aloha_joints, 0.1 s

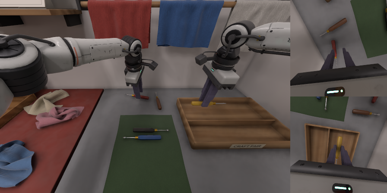R joints 120 41 -116 88 -71 82 -50, 533 -248 103, 11 0 -99, 99 1 11, 19. L joints 106 2 -115 48 -68 70 -62, 652 32 61, 25 -7 -97, -94 24 -26, 35. Torso joints 209. Base. Camera 157 0 412, 80 0 -60, 0 -100 0
[1.856, 0.032, -2.004, 0.838, -1.193, 1.227, -1.077, 0.27, 2.102, 0.717, -2.021, 1.531, -1.242, 1.427, -0.867, 0.15, 0.209, 0.000, 0.000, 0.000]

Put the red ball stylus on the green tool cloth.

[1.805, -0.005, -2.001, 0.729, -1.206, 1.204, -1.162, 0.27, 2.116, 0.737, -2.019, 1.580, -1.230, 1.450, -0.832, 0.12, 0.209, 0.000, 0.000, 0.000]
